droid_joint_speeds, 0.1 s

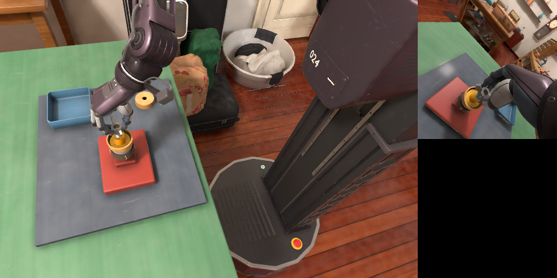R joints 103 32 -123 113 48 -56 94, 515 -63 169, 0 0 -100, 99 12 0, 15, tips 13 24 104, 20 52 105, 6 52 105, -8 35 48, -18 34 43. Torso joints 672. Base. Camera 473 302 653, -24 -50 -83, -95 28 10

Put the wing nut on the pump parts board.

[0.01, -0.43, 0.11, -0.05, 0.12, -0.21, 0.26, 0.99, 0.000, 0.000, 0.000, 0.000, 0.000, 0.000, 0.000, 0.000, 0.000, -0.009, 0.008, -0.009, -0.003, 0.010, -0.008, -0.003, 0.000, 0.000, 0.00]
